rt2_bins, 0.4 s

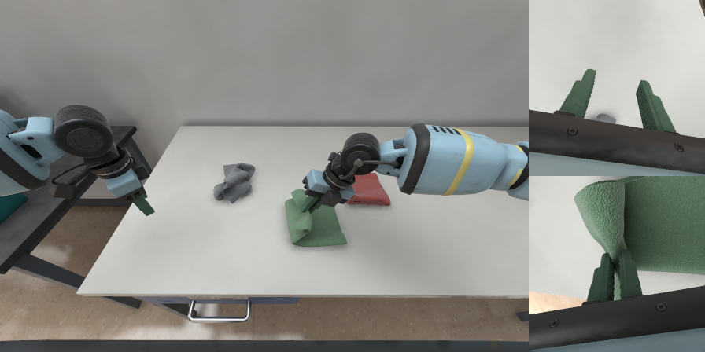R 483 -122 891, 0 35 -94, 0 -94 -35, 8. L 463 303 944, 1 -1 -100, 77 64 0, 50. Base. Head 0 46. Camera 192 0 1319, 70 0 -72, 0 -100 0

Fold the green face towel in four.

0 129 108 121 146 129 128 243 128 128 128 128 128 128 139 128 128 128 128 128
